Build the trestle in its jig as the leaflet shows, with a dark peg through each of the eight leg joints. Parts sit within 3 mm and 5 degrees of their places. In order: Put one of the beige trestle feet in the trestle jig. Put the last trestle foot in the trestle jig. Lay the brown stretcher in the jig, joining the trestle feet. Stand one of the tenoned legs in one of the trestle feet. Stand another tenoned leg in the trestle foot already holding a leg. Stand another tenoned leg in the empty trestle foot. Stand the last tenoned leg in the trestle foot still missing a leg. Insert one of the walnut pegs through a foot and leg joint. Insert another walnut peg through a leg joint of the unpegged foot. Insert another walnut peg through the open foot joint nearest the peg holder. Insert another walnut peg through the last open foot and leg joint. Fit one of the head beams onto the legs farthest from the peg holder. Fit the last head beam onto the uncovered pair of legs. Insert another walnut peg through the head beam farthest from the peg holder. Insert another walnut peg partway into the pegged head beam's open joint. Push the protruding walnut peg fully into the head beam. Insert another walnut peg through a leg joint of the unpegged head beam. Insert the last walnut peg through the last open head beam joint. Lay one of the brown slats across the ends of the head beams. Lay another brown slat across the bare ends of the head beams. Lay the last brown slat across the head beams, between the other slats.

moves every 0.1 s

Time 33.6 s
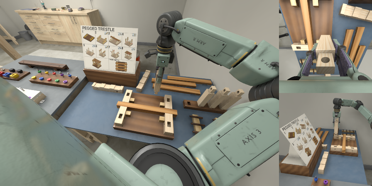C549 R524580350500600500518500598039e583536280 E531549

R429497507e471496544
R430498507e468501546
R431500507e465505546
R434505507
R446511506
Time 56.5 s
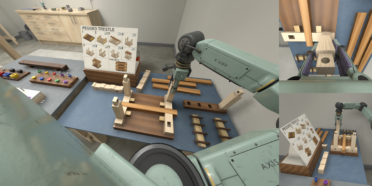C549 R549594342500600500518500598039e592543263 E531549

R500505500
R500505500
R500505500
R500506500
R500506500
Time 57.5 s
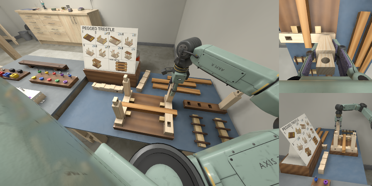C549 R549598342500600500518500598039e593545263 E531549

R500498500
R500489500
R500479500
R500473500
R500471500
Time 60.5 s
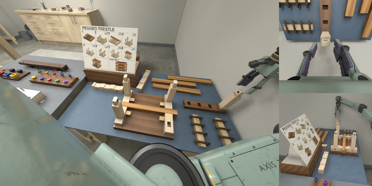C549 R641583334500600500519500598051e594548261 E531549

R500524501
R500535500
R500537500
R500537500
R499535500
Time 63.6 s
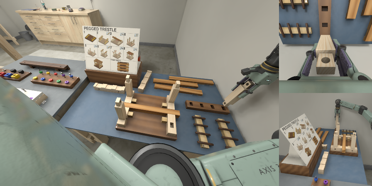C549 R641593334500600500519500598039e596553258 E531549

B492534500
B492531500
B494525500
B497515500
hold
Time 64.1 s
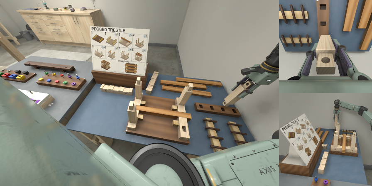C549 R641593334500600500519500598039e597553258 E531549

hold
hold
hold
hold
hold
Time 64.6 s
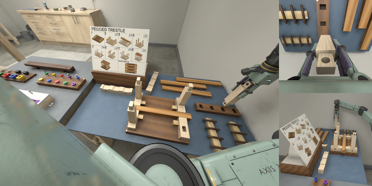C549 R641593334500600500519500598039e596553258 E531549

hold
R488497494
R475494488
R461490479
R450487474e498486455
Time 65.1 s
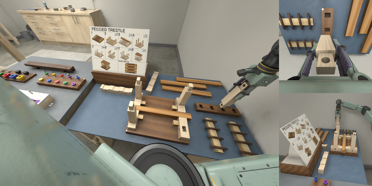C549 R629590329501600501519499598039e597552249 E531549

R444487471e494480453
R442487470e492481458
R442488470e491486461
R443488471
R443489471
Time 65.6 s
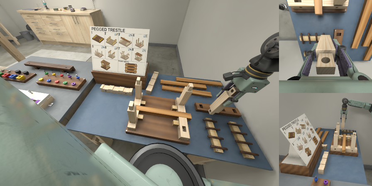C549 R600584314501600501519499598039e593544227 E531549

R442489470
R441491470
R442494471
R445497472500499501500
R448501474e494501482
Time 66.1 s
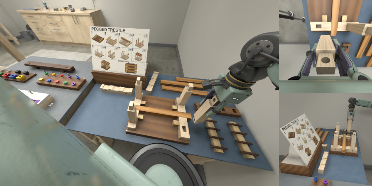C549 R571581299501600501518498598039e587540213 E531549

R459507479e497505488
R470514485499500501500e500507493
R485517492
R494516497
R499509500
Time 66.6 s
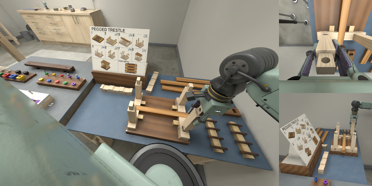C549 R560588294501600501518499598039e587543209 E531549

R500503500
hold
hold
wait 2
R501500500
R502500500
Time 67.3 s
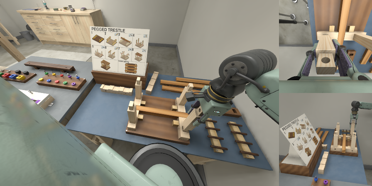C549 R560588294501600501518499598039e587544209 E531549

hold
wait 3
R499500500
R499501501
R499504501
R500505500
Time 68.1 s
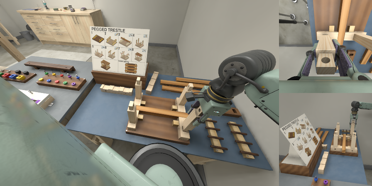C549 R560589294501600501518499598039e587544209 E531549

R500506499
R500505499
R500506500
R500506500
R500506500
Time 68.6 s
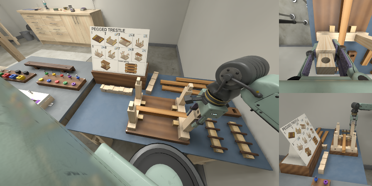C549 R560592294501600501518499598039e588546209 E531549

R500505500
R500505500
R500506500
R500506500
R500506500
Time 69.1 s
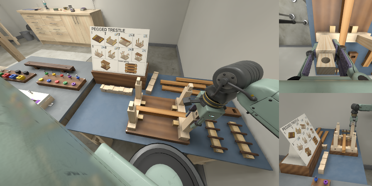C549 R560596294501600501518499598039e588547209 E531549

R500505500
R500505500
R500505500
R500504500
hold
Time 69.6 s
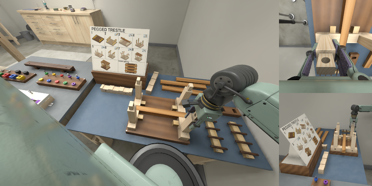C549 R560598294501600501518499598039e589548209 E531549

hold
R500500500500500500515
R500498500
R500489500
R500479500
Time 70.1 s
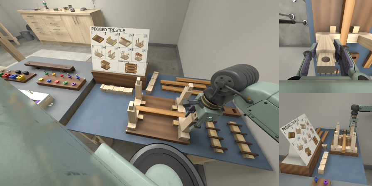C549 R560597294501600501518499598053e588547209 E531549

R500472500
R500470500
R500470500e494484502
R500470500
R501468500
